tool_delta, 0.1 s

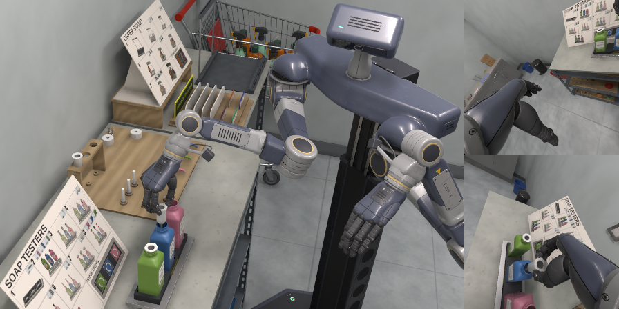R -121 1042 1236, 2 100 0, -68 2 -73, 25, tips 15 25 124, 24 64 125, 6 67 125, -10 43 56, -22 42 51. L 352 905 1008, 0 100 0, 80 0 60, 96, tips 15 12 123, 21 -106 124, 4 -106 125, -13 -107 122, -28 -104 102. Base. Camera 1286, 4 57 82, 100 -6 0

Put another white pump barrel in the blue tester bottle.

R500501522500500500485t501511497i499497499m500496499r500500500l500500500 L500500500 B500500500
